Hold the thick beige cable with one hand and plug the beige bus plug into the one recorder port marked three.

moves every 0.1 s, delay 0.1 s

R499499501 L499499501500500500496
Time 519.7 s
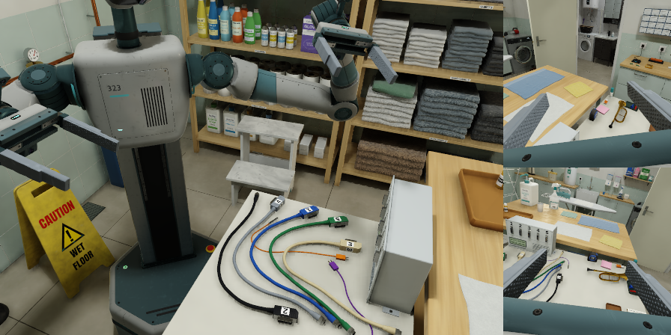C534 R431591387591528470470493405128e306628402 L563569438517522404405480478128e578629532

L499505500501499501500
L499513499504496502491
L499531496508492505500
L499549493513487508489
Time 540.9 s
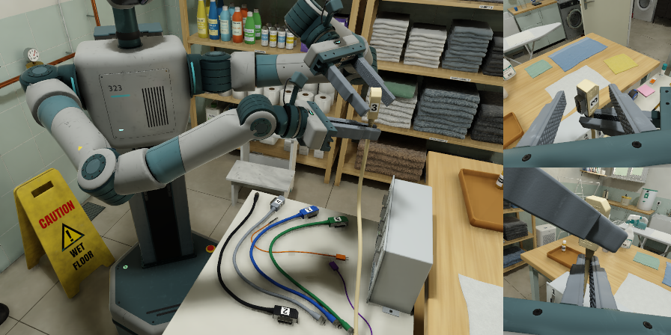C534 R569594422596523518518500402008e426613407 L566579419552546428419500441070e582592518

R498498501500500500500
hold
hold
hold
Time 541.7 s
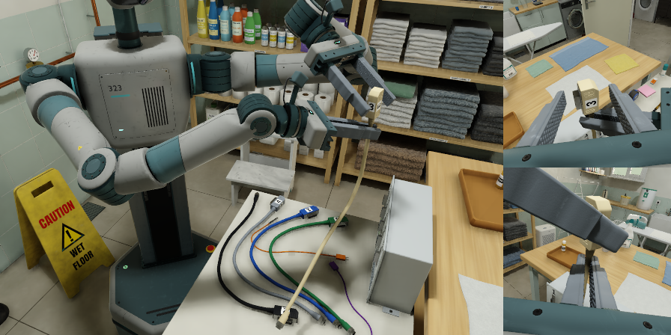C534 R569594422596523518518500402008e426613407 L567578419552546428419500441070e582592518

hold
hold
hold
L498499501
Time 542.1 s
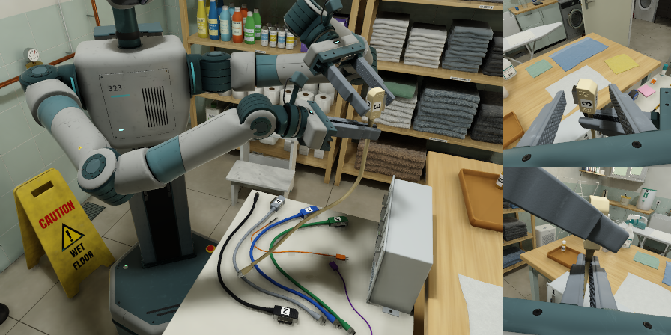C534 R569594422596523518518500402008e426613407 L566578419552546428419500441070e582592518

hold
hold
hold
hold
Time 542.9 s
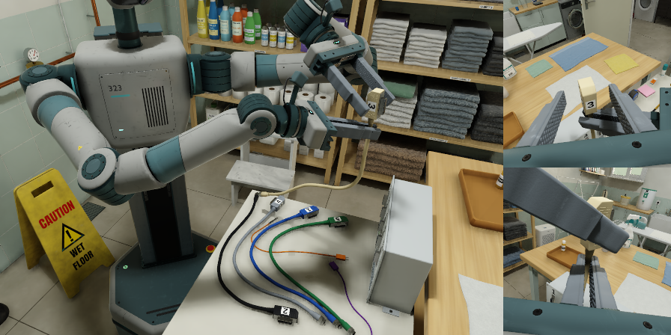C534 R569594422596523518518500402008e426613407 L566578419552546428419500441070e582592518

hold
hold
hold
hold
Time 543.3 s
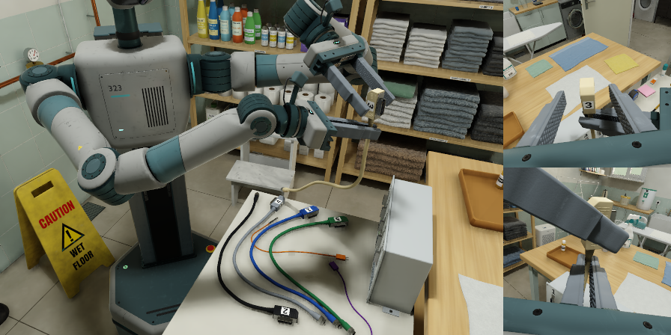C534 R569594422596523518518500402008e426613407 L566578419552546428419500441070e582592518

hold
hold
hold
hold
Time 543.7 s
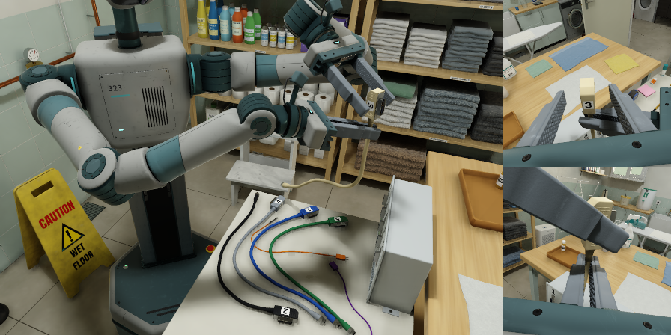C534 R569594422596523518518500402008e426613407 L566578419552546428419500441070e582592518

hold
hold
hold
hold
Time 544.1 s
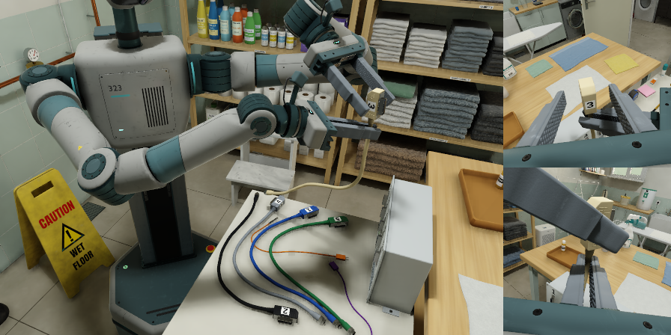C534 R569594422596523518518500402008e426613407 L566578419552546428419500441070e582592518

hold
hold
hold
hold
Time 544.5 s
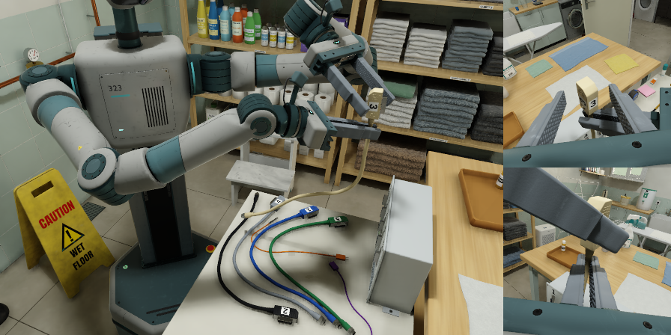C534 R569594422596523518518500402008e426613407 L566578419552546428419500441070e582592518

hold
hold
hold
hold
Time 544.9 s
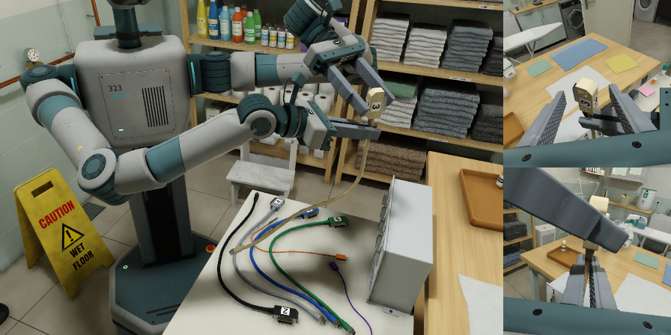C534 R569594422596523518518500402008e426613407 L566578419552546428419500441070e582592518

hold
hold
hold
hold
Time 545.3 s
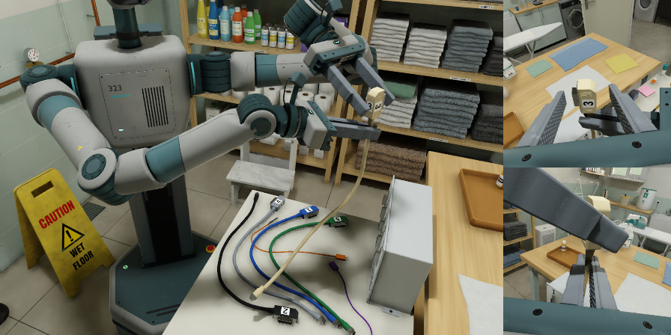C534 R569594422596523518518500402008e426613407 L566578419552546428419500441070e582592518

hold
hold
hold
hold
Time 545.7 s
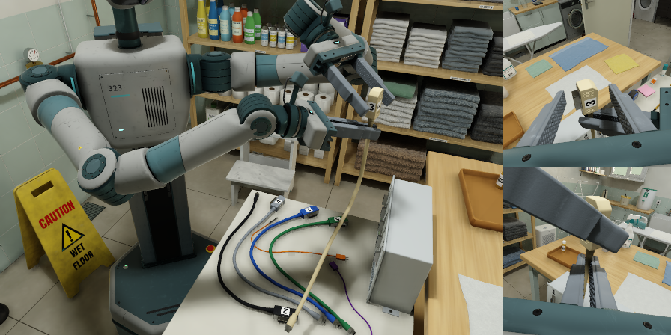C534 R569594422596523518518500402008e426613407 L566578419552546428419500441070e582592518

hold
hold
hold
hold
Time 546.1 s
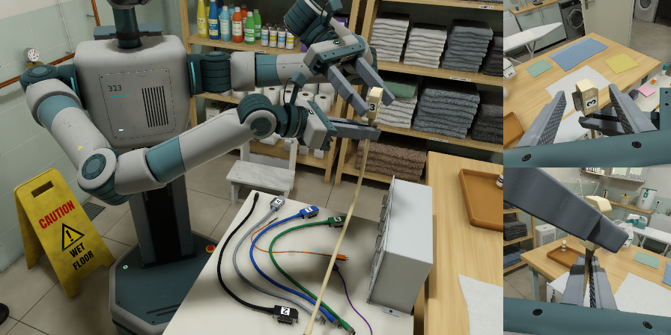C534 R569594422596523518518500402008e426613407 L566578419552546428419500441070e582592518

hold
hold
hold
hold
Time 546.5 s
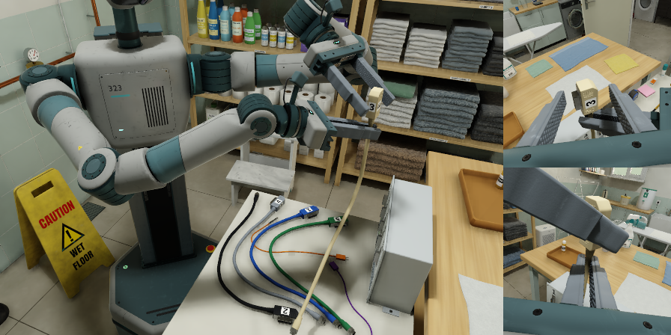C534 R569594422596523518518500402008e426613407 L566578419552546428419500441070e582592518

hold
hold
hold
hold
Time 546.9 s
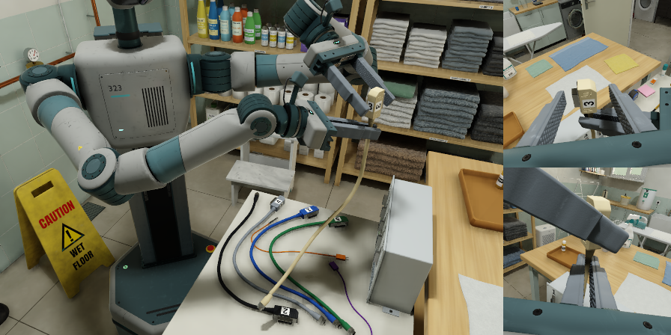C534 R569594422596523518518500402008e426613407 L566578419552546428419500441070e582592518

hold
hold
hold
hold
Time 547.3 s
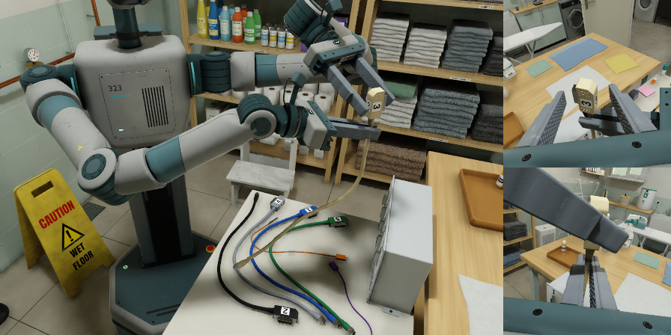C534 R569594422596523518518500402008e426613407 L566578419552546428419500441070e582592518

hold
hold
hold
hold
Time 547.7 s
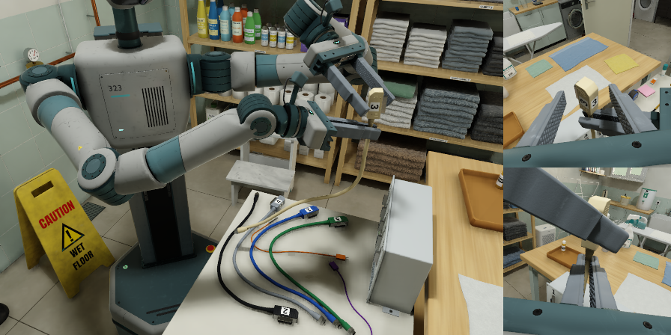C534 R569594422596523518518500402008e426613407 L566578419552546428419500441070e582592518

hold
hold
hold
hold
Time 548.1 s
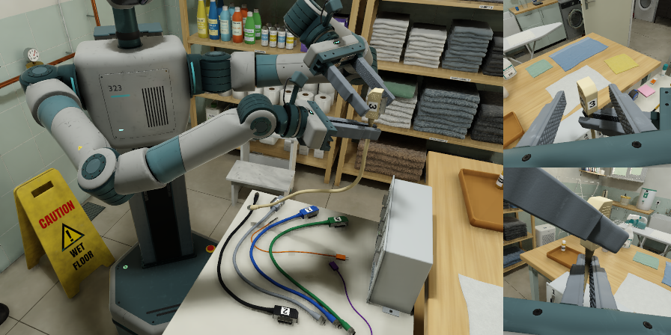C534 R569594422596523518518500402008e426613407 L566578419552546428419500441070e582592518

hold
hold
hold
hold
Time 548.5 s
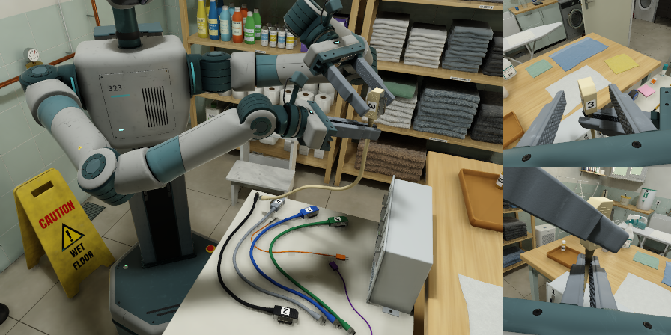C534 R569594422596523518518500402008e426613407 L566578419552546428419500441070e582592518

hold
hold
hold
hold
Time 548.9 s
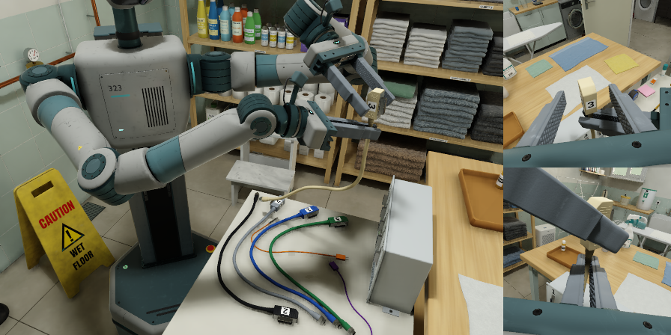C534 R569594422596523518518500402008e426613407 L566578419552546428419500441070e582592518

hold
hold
hold
hold
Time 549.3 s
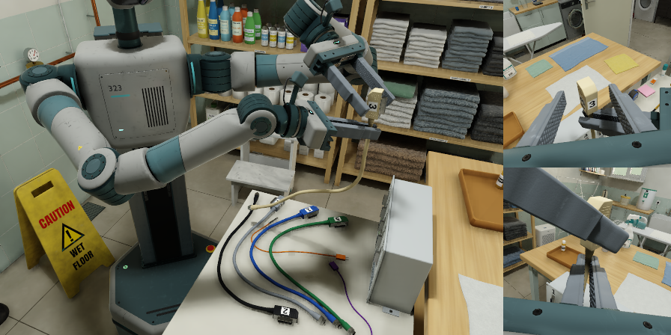C534 R569594422596523518518500402008e426613407 L566578419552546428419500441070e582592518

hold
hold
hold
hold
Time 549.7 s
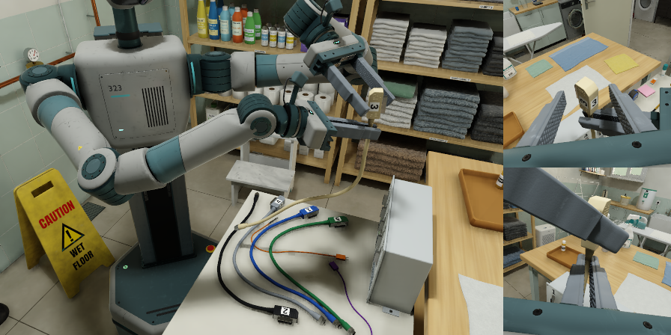C534 R569594422596523518518500402008e426613407 L566578419552546428419500441070e582592518

hold
hold
hold
hold
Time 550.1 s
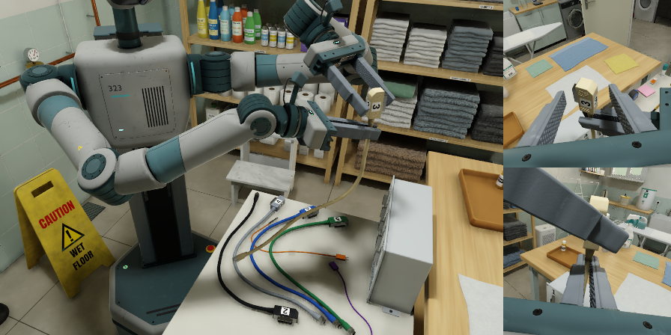C534 R569594422596523518518500402008e426613407 L566578419552546428419500441070e582592518

hold
hold
hold
hold
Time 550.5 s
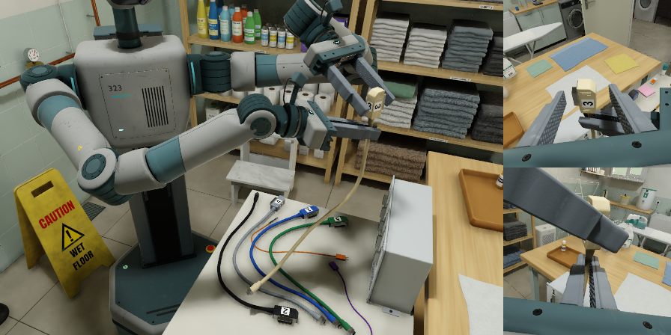C534 R569594422596523518518500402008e426613407 L566578419552546428419500441070e582592518

hold
hold
hold
hold
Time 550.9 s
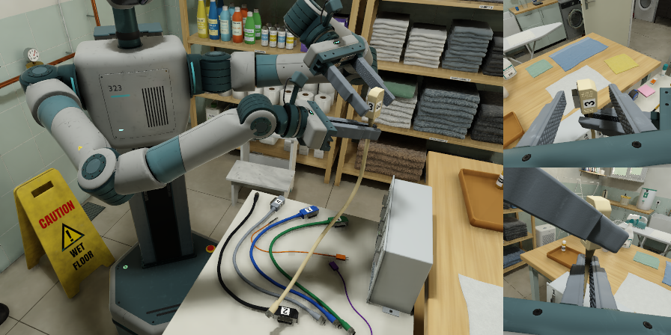C534 R569594422596523518518500402008e426613407 L566578419552546428419500441070e582592518

hold
hold
hold
hold
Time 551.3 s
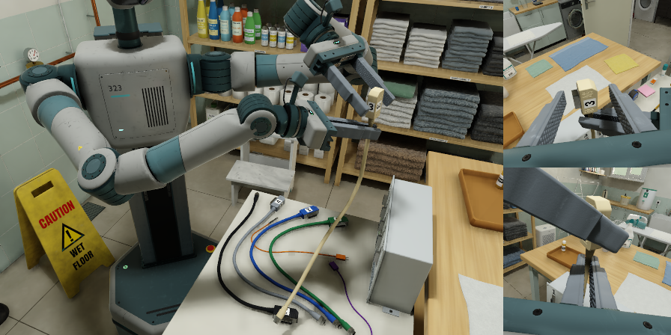C534 R569594422596523518518500402008e426613407 L566578419552546428419500441070e582592518

hold
hold
hold
hold
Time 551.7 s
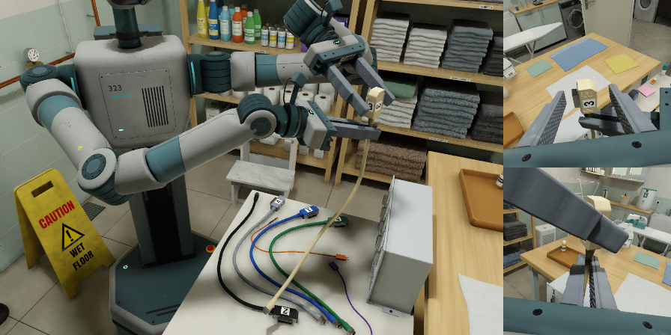C534 R569594422596523518518500402008e426613407 L566578419552546428419500441070e582592518

hold
hold
hold
hold
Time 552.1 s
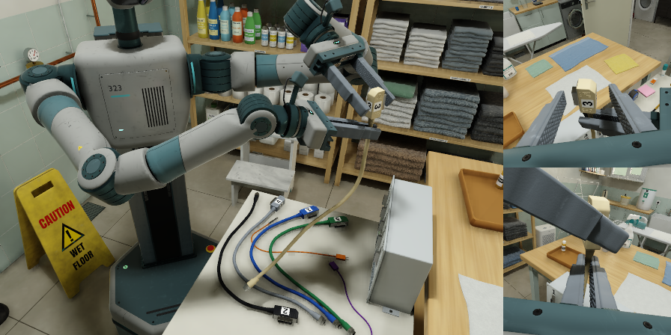C534 R569594422596523518518500402008e426613407 L566578419552546428419500441070e582592518

hold
hold
hold
hold
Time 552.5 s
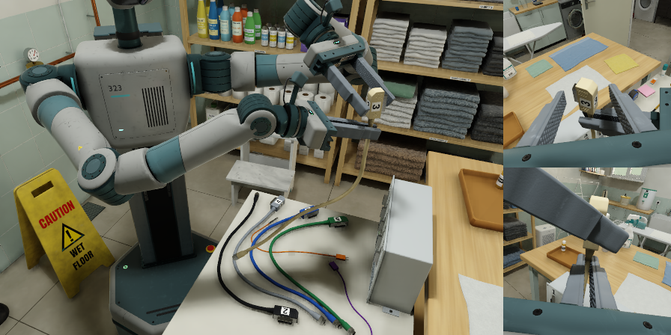C534 R569594422596523518518500402008e426613407 L566578419552546428419500441070e582592518

hold
hold
hold
hold
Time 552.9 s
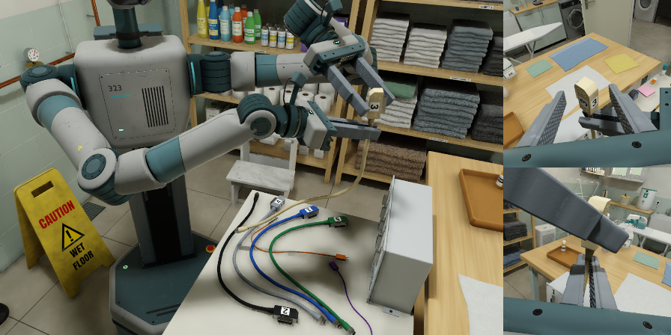C534 R569594422596523518518500402008e426613407 L566578419552546428419500441070e582592518

hold
hold
hold
hold
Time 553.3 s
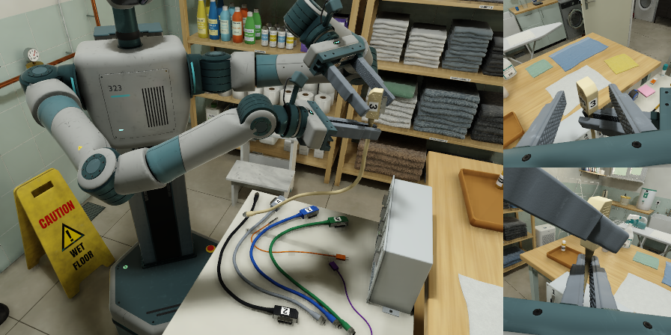C534 R569594422596523518518500402008e426613407 L566578419552546428419500441070e582592518

hold
hold
hold
hold
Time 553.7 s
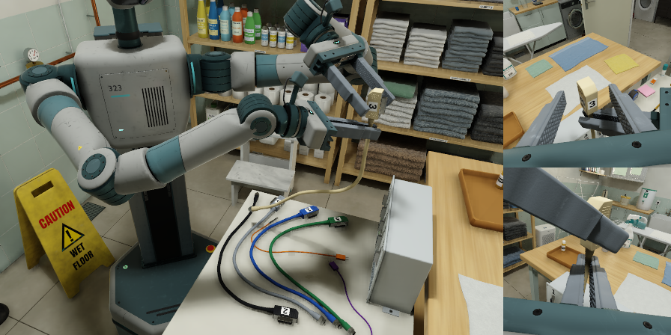C534 R569594422596523518518500402008e426613407 L566578419552546428419500441070e582592518

R498499501498500501500 L498499502498497496480
R498499501496500502500 L497499502496495494500
L497500502496496494500
hold
